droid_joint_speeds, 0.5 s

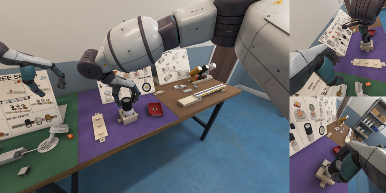R joints 151 14 -115 98 -87 101 -33, 728 -2 923, -1 -1 -100, 34 -94 1, 57, tips 21 18 154, 34 96 154, 9 96 154. L joints 150 69 -101 107 101 -62 3, 729 314 1034, -1 0 -100, -81 58 0, 55, tips 22 -20 153, 33 -95 155, 9 -95 155. Torso joints 292. Base. Camera 262 -16 1261, 82 -15 -56, -18 -98 0

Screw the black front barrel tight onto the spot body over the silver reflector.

[-0.01, 0.51, 0.05, 0.51, -0.79, -0.93, -1.62, 0.52, 0.000, 0.000, 0.000, 0.000, 0.002, 0.000, 0.000, 0.000, 0.000, 0.00, 0.00, 0.00, 0.00, 0.00, 0.00, 0.00, 0.54, 0.000, 0.000, 0.000, 0.000, 0.000, 0.000, 0.000, 0.000, 0.000, 0.000, 0.000, 0.000, 0.000]
